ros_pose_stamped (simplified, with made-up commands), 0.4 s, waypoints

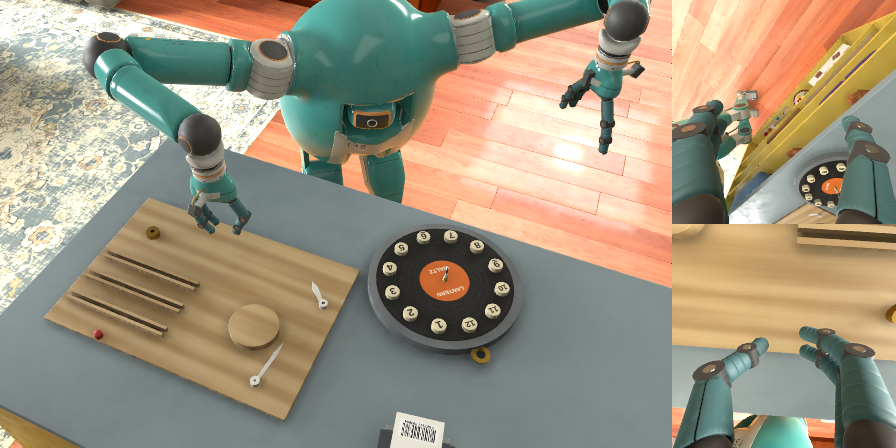R 380 -385 82, 2 3 -100, -51 -86 -4, 34, tips 0 -26 146, 12 25 147, -12 25 147. L 370 382 186, 0 0 -100, 100 -2 0, 126, tips 0 75 145, 12 -74 147, -12 -74 146. Base. Camera 1195 -354 986, -64 16 -75, 24 97 0
right_pose: {position: {x: 0.3804, y: -0.3852, z: 0.0824}, orientation: {x: -0.964, y: 0.264, z: -0.005, w: 0.018}}
right_gripper: {position: 0.0337}
right_thumb: {thumb_x: 0.0000, thumb_y: -0.0260, thumb_z: 0.1456}
right_index: {index_x: 0.0115, index_y: 0.0246, index_z: 0.1466}
right_middle: {middle_x: -0.0115, middle_y: 0.0251, middle_z: 0.1466}
left_pose: {position: {x: 0.3703, y: 0.3816, z: 0.1858}, orientation: {x: -0.713, y: -0.701, z: -0.002, w: 0.001}}
left_gripper: {position: 0.1261}
left_thumb: {thumb_x: 0.0000, thumb_y: 0.0752, thumb_z: 0.1453}
left_index: {index_x: 0.0115, index_y: -0.0741, index_z: 0.1466}
left_middle: {middle_x: -0.0115, middle_y: -0.0737, middle_z: 0.1464}
base: {forward: 0.0000, left: 0.0000, turn_left: 0.000}

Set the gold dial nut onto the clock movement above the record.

right_pose: {position: {x: 0.3028, y: -0.5322, z: 0.0654}, orientation: {x: -1.000, y: 0.019, z: 0.001, w: 0.004}}
right_gripper: {position: 0.0336}
right_thumb: {thumb_x: 0.0000, thumb_y: -0.0256, thumb_z: 0.1448}
right_index: {index_x: 0.0115, index_y: 0.0248, index_z: 0.1464}
right_middle: {middle_x: -0.0115, middle_y: 0.0247, middle_z: 0.1465}
left_pose: {position: {x: 0.3703, y: 0.3817, z: 0.1856}, orientation: {x: -0.713, y: -0.701, z: -0.002, w: 0.001}}
left_index: {index_x: 0.0115, index_y: -0.0733, index_z: 0.1462}
left_middle: {middle_x: -0.0115, middle_y: -0.0737, middle_z: 0.1463}
base: {forward: 0.0001, left: 0.0002, turn_left: 0.000}
